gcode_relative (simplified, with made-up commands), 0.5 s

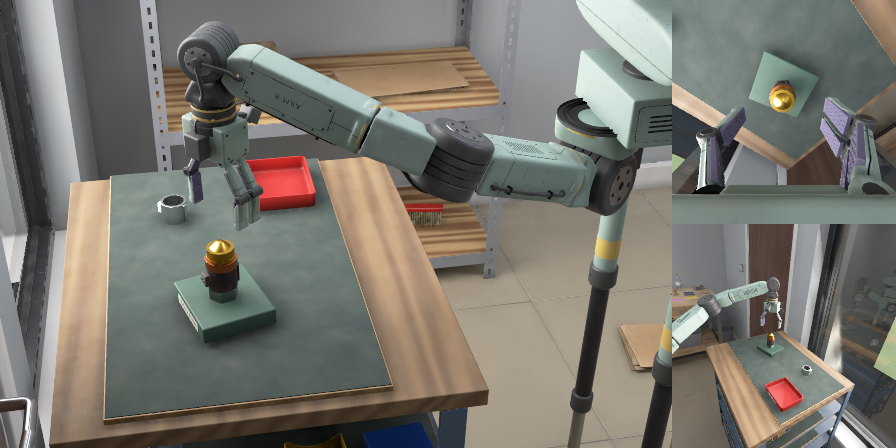R 826 27 201, 0 0 -100, -63 78 0, 95. Camera 908 1345 985, -16 -83 -53, -98 19 0

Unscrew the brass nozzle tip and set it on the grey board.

G91 G1 X1.8 Y0.5 Z-7.9 A0.0 B0.0 C-1.5 S55.0
